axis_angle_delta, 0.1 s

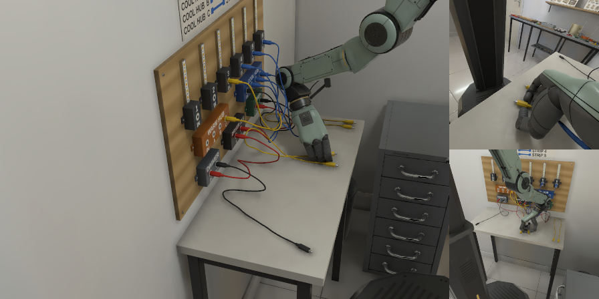R 401 14 -1, -24 -27 -93, -69 73 -4, 7, tips 22 37 129, 24 75 130, 8 52 89, -14 48 80. Base. Camera -223 1052 780, 61 -59 -53, -72 -69 -6

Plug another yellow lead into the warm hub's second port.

rotation: 0.00 0.01 -1.00 0.5; thumb: 0.0 0.0 0.0; index: 0.0 0.0 0.0; middle: 0.0 0.0 0.0; ring: 0.0 0.0 0.0
base: 0.0 0.0 0.0
